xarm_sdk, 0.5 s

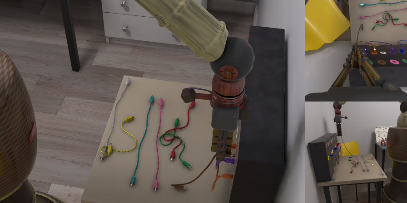R 707 -140 1024, 3 0 -100, 12 99 0, 12. Camera 603 -798 1878, -5 68 -73, 100 7 -1
arm.set_servo_cartesian([707.0, -139.6, 1023.6, -179.9, 1.6, 173.3])
arm.set_gripper_position(78)

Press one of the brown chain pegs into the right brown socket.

arm.set_servo_cartesian([727.1, -142.2, 1025.9, -179.9, 1.6, 173.4])
arm.set_gripper_position(0)
